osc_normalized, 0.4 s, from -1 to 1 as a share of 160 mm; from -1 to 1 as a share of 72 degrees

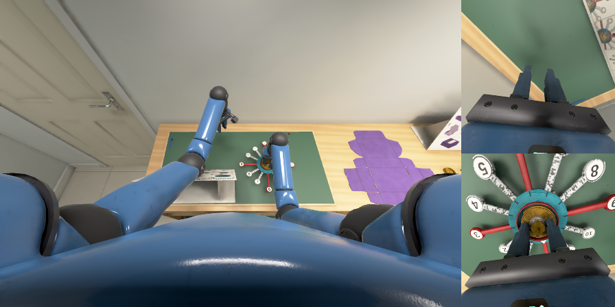R 468 -213 78, 0 0 -100, 7 100 0, 34. L 619 50 191, 0 0 -100, -66 75 0, 28. Base. Head 0 62. Camera 95 0 871, 47 0 -88, 0 -100 0

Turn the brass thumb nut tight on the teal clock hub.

[0.001, 0.000, 0.004, 0.000, 0.000, 0.000, 0.99, 0.000, 0.000, 0.000, 0.000, 0.000, 0.000, 0.41, 0.000, 0.000, 0.000, 0.000, 0.000]
